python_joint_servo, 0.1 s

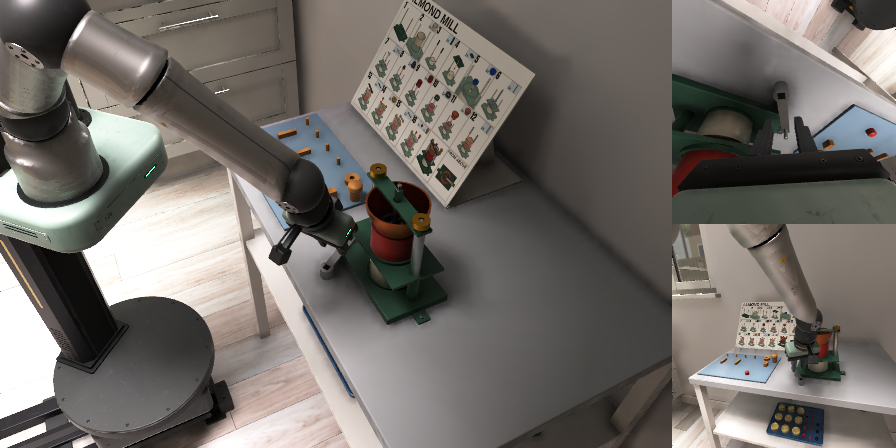R joints 32 45 37 106 -2 33 -81, 562 53 61, 8 40 -91, -98 20 0, 29. Torso joints 492. Camera 821 -591 806, -26 66 -71, 93 36 -1
arm.servo_j([0.554, 0.781, 0.639, 1.851, -0.034, 0.569, -1.421])
arm.gripper.move(0.029)
torso.move(0.492)

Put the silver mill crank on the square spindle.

arm.servo_j([0.549, 0.798, 0.632, 1.852, -0.040, 0.552, -1.423])
